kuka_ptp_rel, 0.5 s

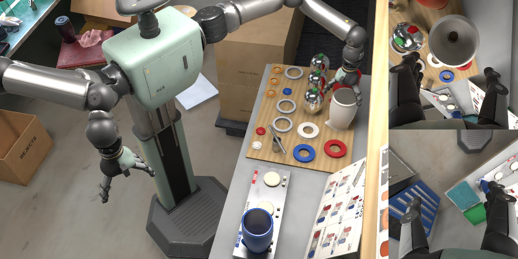R joints -2 135 22 124 -73 46 51, 383 -349 1368, -1 0 -100, 0 100 0, 126, tips 0 -75 145, 23 74 147, 0 74 147, -23 74 147. L joints 100 80 -122 76 -68 7 -87, 417 641 1026, 0 -1 -100, 99 11 0, 126, tips 0 74 145, 23 -72 147, 0 -72 146, -23 -72 147. Torso joints 923. Base. Camera 1048 -481 2300, -56 32 -76, 62 78 -12

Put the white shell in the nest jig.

R: PTP_REL {A1 0.09, A2 -0.03, A3 0.00, A4 0.07, A5 -0.03, A6 0.01, A7 0.02}
L: PTP_REL {A1 -1.67, A2 -1.51, A3 -0.31, A4 -7.85, A5 0.50, A6 3.12, A7 -4.96}
